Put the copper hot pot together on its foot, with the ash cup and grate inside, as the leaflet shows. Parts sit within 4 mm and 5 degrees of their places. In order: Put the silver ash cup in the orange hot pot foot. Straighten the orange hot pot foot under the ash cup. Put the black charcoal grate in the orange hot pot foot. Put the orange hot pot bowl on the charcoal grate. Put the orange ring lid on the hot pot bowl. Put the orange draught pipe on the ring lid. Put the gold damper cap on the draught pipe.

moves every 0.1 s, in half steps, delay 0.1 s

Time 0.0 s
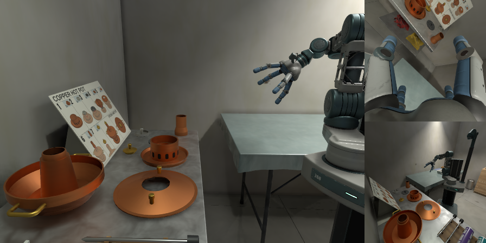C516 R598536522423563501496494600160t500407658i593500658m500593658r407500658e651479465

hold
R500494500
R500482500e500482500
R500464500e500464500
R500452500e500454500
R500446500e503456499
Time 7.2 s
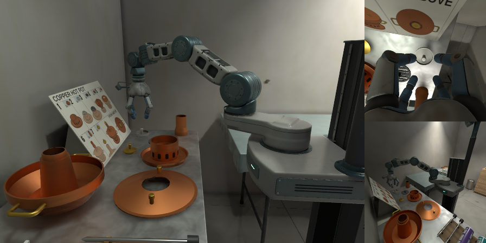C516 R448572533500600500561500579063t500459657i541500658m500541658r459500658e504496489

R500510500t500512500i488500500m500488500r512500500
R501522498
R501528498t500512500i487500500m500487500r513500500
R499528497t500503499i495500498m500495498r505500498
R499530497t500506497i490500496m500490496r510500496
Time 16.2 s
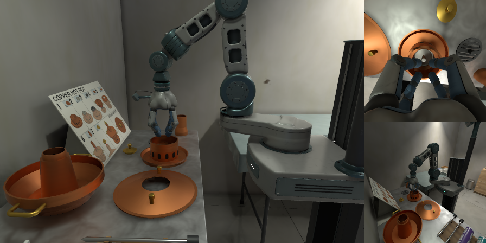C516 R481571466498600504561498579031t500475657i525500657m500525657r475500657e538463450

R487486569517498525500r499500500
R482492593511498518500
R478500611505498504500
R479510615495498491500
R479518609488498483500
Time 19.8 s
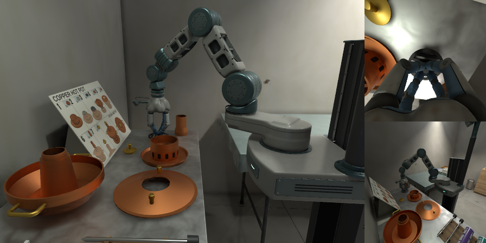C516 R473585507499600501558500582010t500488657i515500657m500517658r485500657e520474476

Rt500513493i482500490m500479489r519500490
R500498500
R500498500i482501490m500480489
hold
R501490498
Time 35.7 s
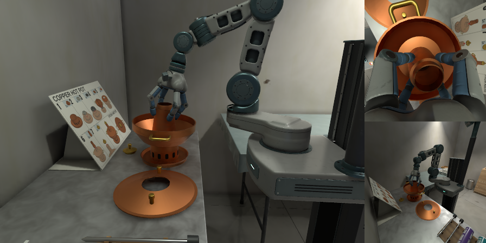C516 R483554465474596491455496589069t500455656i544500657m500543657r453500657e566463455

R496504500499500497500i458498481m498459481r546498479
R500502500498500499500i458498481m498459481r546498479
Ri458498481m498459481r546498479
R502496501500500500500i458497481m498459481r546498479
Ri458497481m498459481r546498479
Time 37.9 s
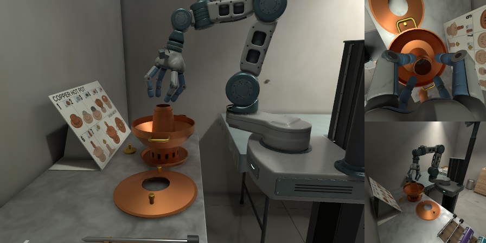C516 R482535461473596492457496590063t500460657i542500657m500542657r458500657e569464452

R481500397500518515500t500512500i488500500m500489500r511500500
R479520390498520510500t500505500i493500500m500489500r511500500
R479534390498518505500t500504500i495500500m500496500r504500500
R484546394498518499500i496500500m500496500r504500500
R487554398498518495500t500503499i495500499m500497499r503500499
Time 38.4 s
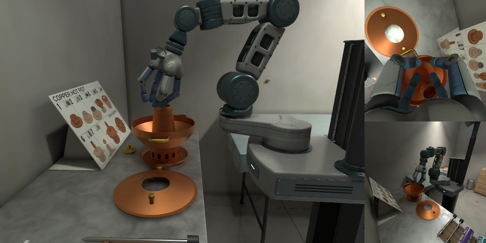C516 R477537436462592497472491596034t500474657i527500657m500527657r473500657e572469449

R490560401500518491500t500509496i487500494m500488495r512500495
R493564403500518489500t500502499i496500499m500497499r503500499
R499566405504518486500t500505498i492500497m500492497r508500497
R503570407509520484500t500495503i506500503m500505503r495500503
R509570407514520484500
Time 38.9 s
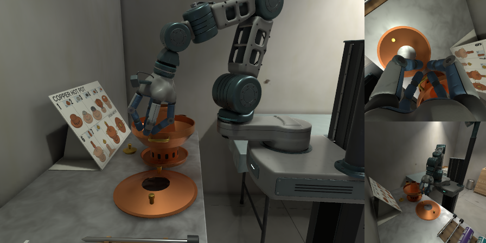C516 R474553410470595504488492599021t500480655i518500655m500520655r480500655e554464437

R513570407517518486500
R519566414521518488500t500498500
R521560424522516490500
R518546445519510493500
R515530467512506497500
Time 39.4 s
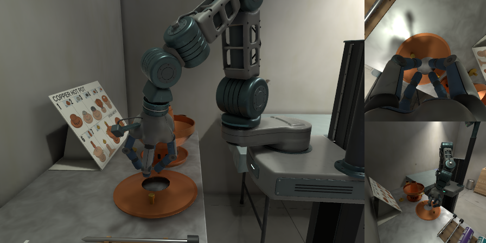C516 R478570388485596524503476597030t500475657i524500657m500524657r476500657e533464407

R508514486507504499500
hold
R498500499
R499500502
hold
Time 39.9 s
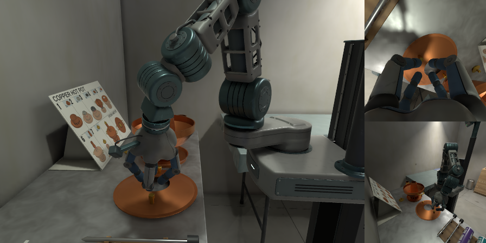C516 R480575384487594531506470595030t500475657i524500657m500524657r475500657e529466398

R500508500
R499520502498498499500
R497536501
R497550501
R500552500499500502500
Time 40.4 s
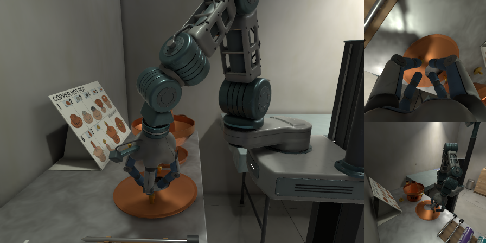C516 R480579384488595530505471595030t500475657i524500657m500524657r475500657e527467396

R500542500
R502526501t500504500i496500500m500495500r505500500
R500512500
R500504500t500504500i495500500m500495500r505500500
R500502500t500504500i495500500m500495500r505500500
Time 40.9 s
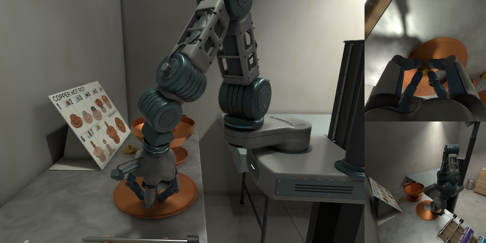C516 R480588384487595530505471596024t500478657i522500657m500521657r478500658e523470392

R500502500t500504500i495500500m500495500r505500500
Rt500504500i495500500m500495500r505500500
R500502500t500505500i495500500m500499500r505500500
Rt500505500i500500499r500500499
Rt500501500i499500499m500498499r502500499
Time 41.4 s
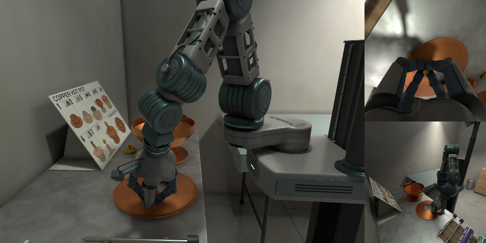C516 R480588384487595529505471596014t500484657i516500658m500517658r484500658e522470391

Rt500509494i482500490m500480490r519500490
R500498500t500519487i467500478m500466477r534500478
Rt500527481i458500467m500457466r542500466
R500490500
R500478500t500525483i460500468m500459467
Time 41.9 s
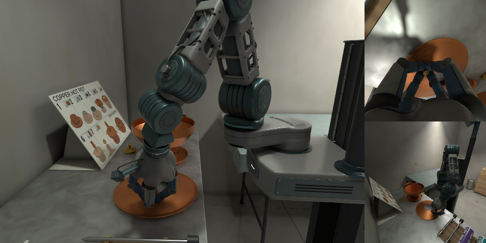C516 R480589384487595529505471596008t500487656i514500656m500514657r486500657e522470391

R500466500r540500467
R500456500
R500452500
R500460500t500523484m500458465
R502476501
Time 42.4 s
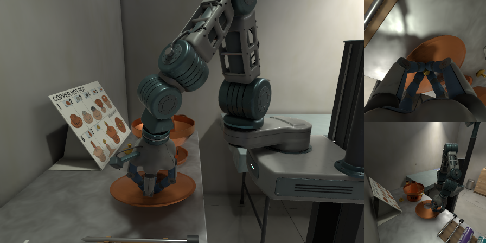C516 R480580384487595529505472596008t500488655i514500656m500515658r486500657e527467396

hold
hold
hold
hold
R497482492
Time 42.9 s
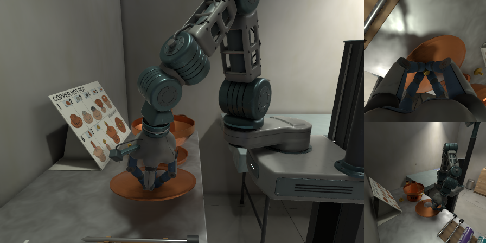C516 R480577384487595529505472596008t500488655i514500656m500515658r487500657e528466398

R493464481e504500506
R483448464e503500497
R476438452502500501500t500522486i460501468m500457464r540501468
R468426448504500502500i460501468r540501468
R465418456505500504500i460501468r540501468
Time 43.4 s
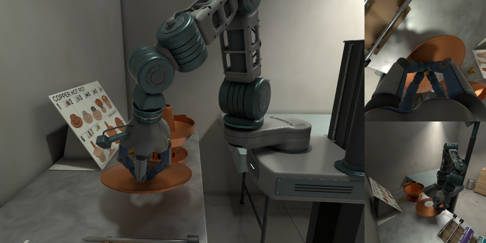C516 R476566376487595529505472596008t500488655i514500656m500515658r487500657e529466397

R466416478i460501467r540501467
R470418498505502504500i460502467m500457463r540502467
R477420522506502505500i460502467r540502467
R480420544506502505500i460502467r540502467
R487426567506502505500i460502468r540502468
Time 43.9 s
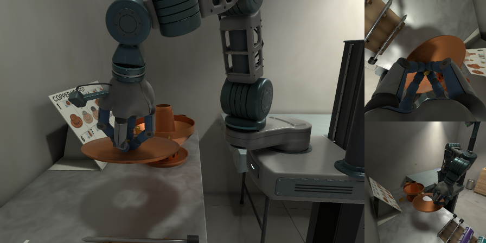C516 R468545375484594531507470595008t500488655i513500656m500515658r487500657e530466394

R495434583506502505500i460502468r540502468
R501446595509502504500i460502468r540502468
R507454602510500502500i460502468r540502468
R511466606511502500500i460502468r540502468
R514474610511502500500i460502467r540502467
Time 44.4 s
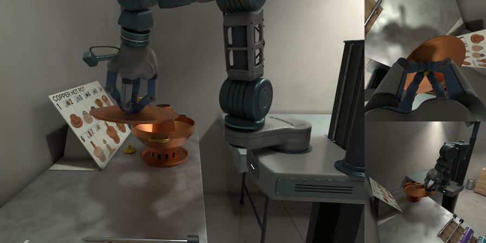C516 R468530397481592534509467594008t500488655i513500656m500515658r487500657e534464402

R521482610511502500500i460502467r540502467
R523490609509502500500i460502467m500456462r540502467
R528500609509502500500i460502467r540502467
R531508606510502498500t500521486i460503467r540503467
R534518601510502498500i460503467r540503467
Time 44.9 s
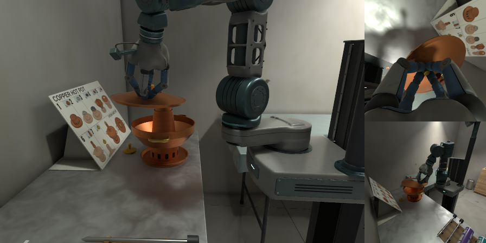C516 R474527425482590540510461592008t500488655i513500656m500515658r487500657e542462417

R533528592508504497500t500521487i460503468r540503468
R529536572i460503468r540503468e530506546
R523540550505502498500i460503467r540503467
R513542525i460503467m500456461r540503467
R505544509503500499500i460503467r540503467
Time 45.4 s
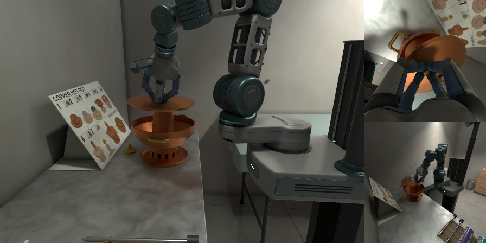C516 R481536444485588544511457590008t500488655i513500656m500515658r487500657e552463430

R502546501i460503467r540503467
R502546501i460503467r540503467
R502540501i460503467r540503467
R500532500i460503467r540503467
R500518500i460503467m500456460r540503467
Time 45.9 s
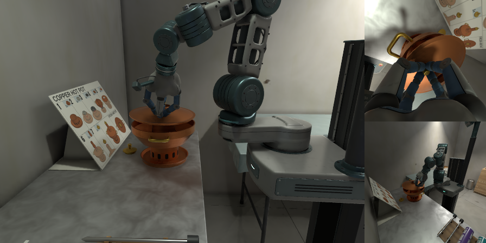C516 R481548445485588545511457589008t500488655i513500656m500515658r487500657e551463430

Rt500520487i460503467r540503467
Ri460503467r540503467
Rt500520488i460503467m500455460r540503467
Ri460503467r540503467
R500500500i460503467r540503467
R500506500501502498500i460503467r540503467
R499510502i460503467r540503467
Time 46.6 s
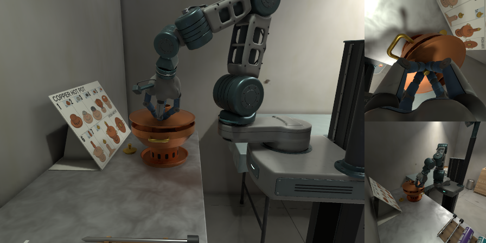C516 R481549445485588544511457590008t500488655i513500656m500515658r486500657e551463430

R499510502500502500500i460503467r540503467
R503508499i460503467r540503467
R505508498i460503467r540503467
R503508499501500498500i460503467m501455459r540503467
R500506500500500496500i460503467r540503467
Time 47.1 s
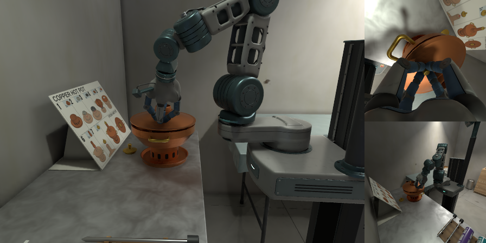C516 R482552445486589544512458590008t500488655i513500656m500515658r486500657e550463430

R499506502501500494500i460503467r540504467
R500508500500500496500i460504467r540504468
R500506500t500519488i460504466r540504467
R502502501501500498500i460504466r540504467
Rt500519489i460504467r540504467
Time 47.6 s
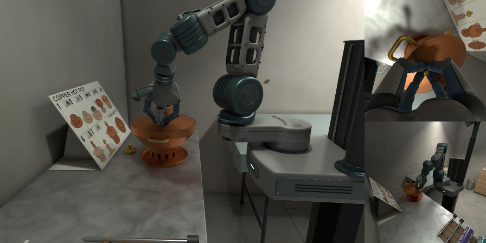C516 R482555445489590542510459591008t500488655i514500656m500515658r487500657e548463429

Ri460504467r540504467
Ri460504467r540504467
R500502500t500515492i468503477m501463471r532503477
Rt500505498i488501494m500486493r512501494
R500500500t500499500i501500500m500501500r499500500
Rt500497500i503500500m500503500r497500500
R500500500500500500500t500495499i505500499m500504499r495500499
R500498500t500490501i509500500m500508499r490500500
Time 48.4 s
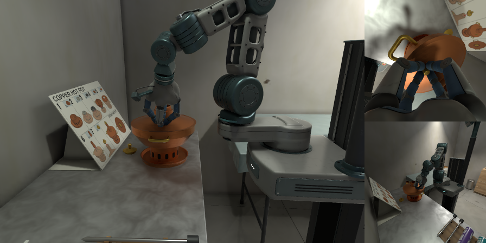C516 R482554445490590542510459590013t500486656i516500657m500518658r485500657e547463429

R500494500m500508499r489500501
R500480500i505500501m500505500r494500501
R500464500t500493501i507500500m500506500r493500500
R503448508498502505500t500482501i518500500m500516500r484500500
R509440519494502508500t500479501i521500500m500520500r480500500
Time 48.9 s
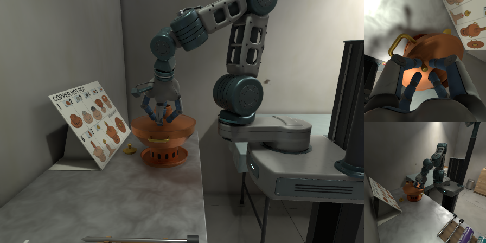C516 R482551445490590542510459591032t500475657i525500657m500526657r474500657e549463430

R515438540488506517500
R519442559484510521500i509500500m500509500
R521454580482514525500
R520466592484518526500e582532537
R518480600485520524500e570526529
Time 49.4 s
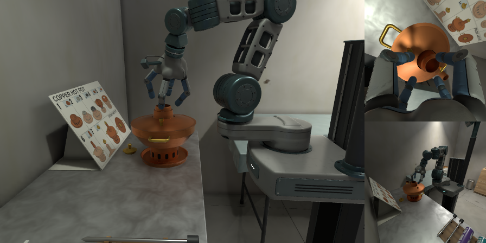C516 R485536456478592533521472593073t500454658i546500657m500546658r454500658e567468439

R519492605486522522500e557516519
R517502609487524518500
R515512608488524517500
R512520604492524514500
R512528604492524512500
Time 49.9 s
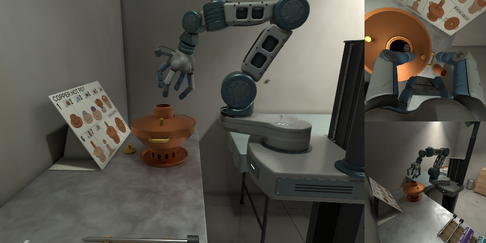C516 R490535483467590527544489589073t500454658i546500657m500546658r454500658e579471443

R511534602496524509500
R511538602497524507500
R510542599498524505500
R511548597498524505500
R515554594498524504500
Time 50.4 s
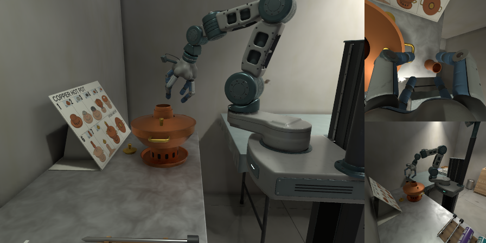C516 R493543509467589530563497578073t500454658i546500657m500546658r454500658e571465448

R516556591501522503500
R517556580501520503500
R516554566501518503500
R513546545500514500500
R506536525
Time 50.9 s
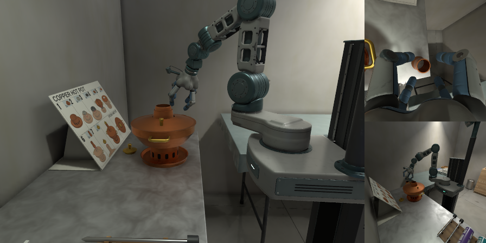C516 R498557531470589535576500565073t500454658i546500657m500546658r454500658e559462462

R503520508
hold
hold
R498500499
R497500501500502500500
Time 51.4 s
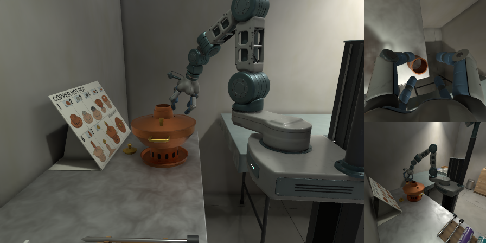C516 R499562534472589536578500562073t500454658i546500657m500546658r454500658e556462466

hold
R500500500500500500500
R501508498
R499520497
R499534497
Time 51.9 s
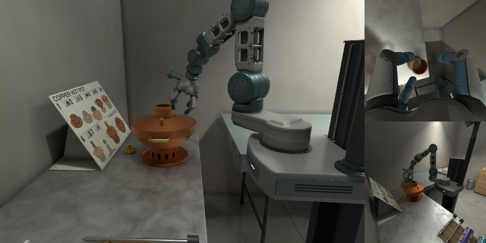C516 R499562534472589536578500562073t500454658i546500657m500546658r454500658e555462466

R499548497
R501554498
R501556498
R500548500
R500538500
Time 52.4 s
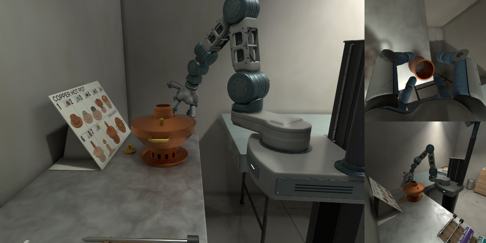C516 R498574534472589536578500562073t500454658i546500657m500546658r454500658e549464473

R500524500t500512500i488500500m500488500r512500500
hold
R500502500t500513500i488500500m500487500r512500500
R500502500t500513500i501500500m500487500r500500499
Rt500502499i495500498m500496498r506500498
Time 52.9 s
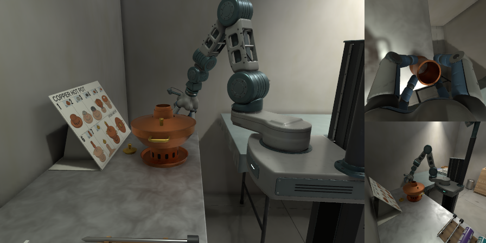C516 R498580534472589536578500562052t500466658i539500658m500536658r461500658e546465476

R500504500t500508496i482500494m500485494r517500494
Rt500515492i469500488m500473487r528500489
R500504500t500518491i467500486m500469485r531500487
R500506500
hold
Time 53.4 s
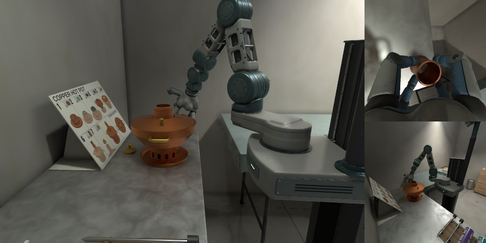C516 R498580534472589536578500562047t500468657i537500657m500534657r464500657e545465477

hold
hold
R500498500
R500490500
R499478502
R500466500e527492484
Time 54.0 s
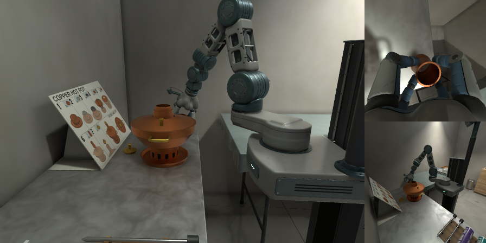C516 R498579534472589536578500562047t500468656i535500657m500534657r465500657e546465476

R500464500
R502470501
R500482500
hold
hold
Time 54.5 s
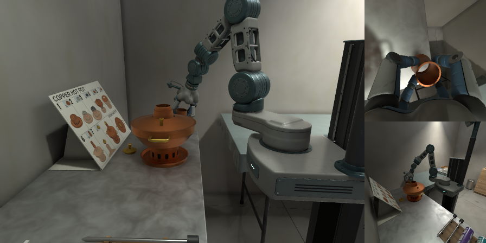C516 R499572534472589536578500562047t500468656i535500657m500534657r465500657e551463472

hold
R499480497
R498456495
R495430482500494500500
R490414469500488500500
R486408452500480500500
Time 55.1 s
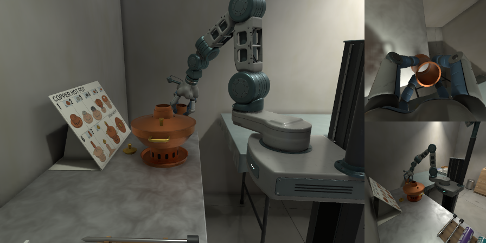C516 R498565532471589536578500563047t500468656i535500657m500534657r465500657e555462467

R483410435501474498500
R483414422501468498500
R481420415501464498500
R485424412501462498500
R485428408501460498500e549518474
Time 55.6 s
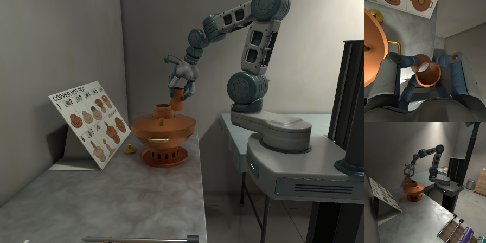C516 R494542516464589529561498579047t500468656i535500657m500534657r465500657e570464451

R486434404502460496500
R487438402501460498500
R485446397501460498500
R484452394503462499500
R483464391502462501500
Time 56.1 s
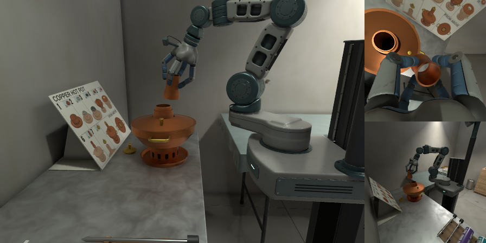C516 R490525491458589517530496595047t500468656i535500657m500534657r465500657e581469445

R481476391502464501500
R484496405502470501500
R485512425502478501500t500517494i472501487m500469485r528501488
R490522454500488500500
R496524479
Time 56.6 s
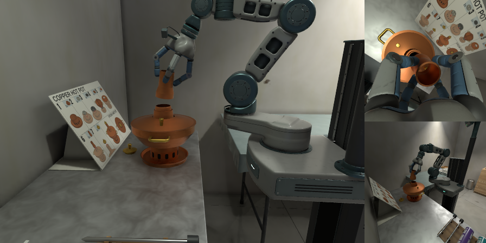C516 R486521466454588508503493600047t500468656i535500657m500534657r465500657e585473444

R499516493500498500500
R500506500
hold
hold
hold
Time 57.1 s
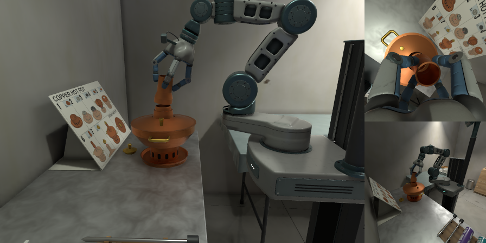C516 R485525463454588506501493600047t500468656i535500657m500534657r465500657e585474444

R501502498498500499500
R503506499
R502510501499500497500
R502510501
R500510500498500499500
